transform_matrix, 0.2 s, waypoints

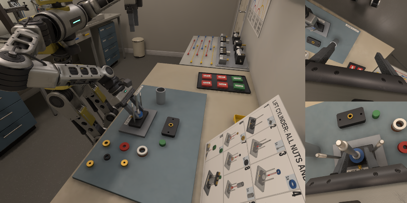R 432 -316 71, 59 -16 -79, -26 -97 0, 43. L 403 -26 359, 0 0 -100, 0 100 0, 110. Base. Camera 553 -843 526, -8 80 -60, 100 7 -5
right matrix: 0.763 -0.260 0.593 0.432 -0.204 -0.966 -0.160 -0.316 0.614 0.001 -0.789 0.071; gripper: 0.043
left matrix: -1.000 0.000 0.000 0.403 0.000 1.000 0.000 -0.026 0.000 0.000 -1.000 0.359; gripper: 0.110
base: 0.000 0.000 0.000

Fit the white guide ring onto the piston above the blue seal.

right matrix: 0.762 -0.260 0.593 0.432 -0.204 -0.966 -0.161 -0.316 0.614 0.002 -0.789 0.083
